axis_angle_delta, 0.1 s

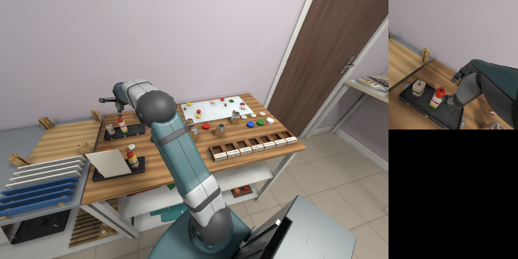R 774 -11 1013, 16 26 -95, 91 -41 4, 26, tips 15 18 124, 15 75 126, 6 43 74. Base. Head -42 44. Camera 1 118 1521, 54 -48 -69, -67 -74 0

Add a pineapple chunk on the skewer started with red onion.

position: -2.5 -5.0 -0.9; rotation: -0.09 0.08 -0.99 4.0; gripper: 2.6; thumb: 0.0 0.0 0.0; index: 0.0 0.0 0.0; middle: 0.0 0.0 0.0
base: 0.0 0.0 0.0
